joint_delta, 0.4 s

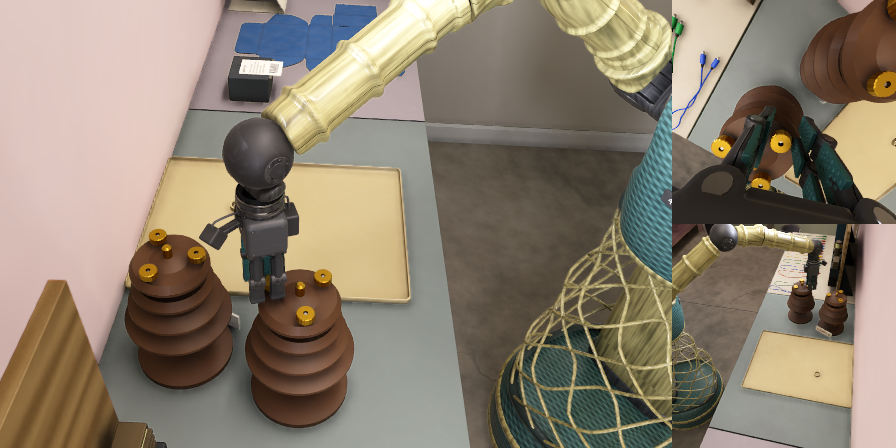R joints 129 0 9 62 -8 -67 20, 950 -151 1064, 1 0 -100, -20 -98 0, 33. Torso joints 604. Base. Camera 1189 420 1765, -39 -62 -69, -87 49 5

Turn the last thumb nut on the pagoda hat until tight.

R486552610502373481024500 B500500500
